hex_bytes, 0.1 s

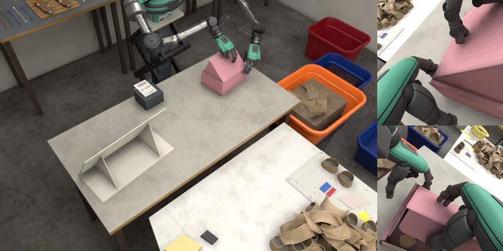R 229 1188 1524, 10 99 8, 69 -1 -73, 67, tips 14 6 124, 24 88 126, 6 89 125, -10 40 66, -21 39 60. L 332 1264 1532, -26 97 1, 0 -1 100, 83, tips 15 2 124, 23 -96 125, 7 -96 125, -10 -40 66, -21 -39 60. Base. Camera 1341, 1 76 65, 100 -1 0

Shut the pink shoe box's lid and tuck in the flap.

7F37DB8417688037EB745800800800800800800800800800800800800800800800800800800800800800267800800800800800800800800800800800800800800800800800800
